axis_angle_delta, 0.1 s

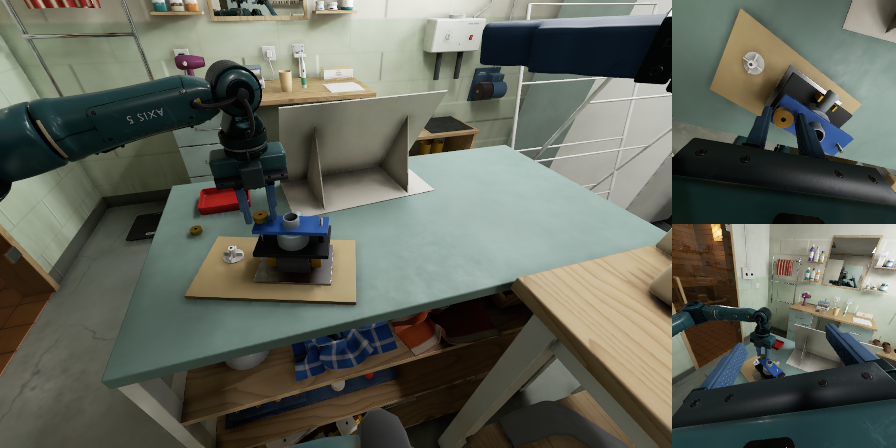R 361 -93 438, 63 78 -7, 75 -58 32, 110. L 497 203 138, 0 0 -100, 44 -90 0, 34. Base. Camera 114 12 437, 77 11 -62, 14 -99 0

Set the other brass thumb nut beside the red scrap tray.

right position: 0.0 0.0 0.0
left position: 0.0 0.1 -0.1; rotation: 0.00 0.00 -1.00 17.0
base: 0.0 0.0 0.0
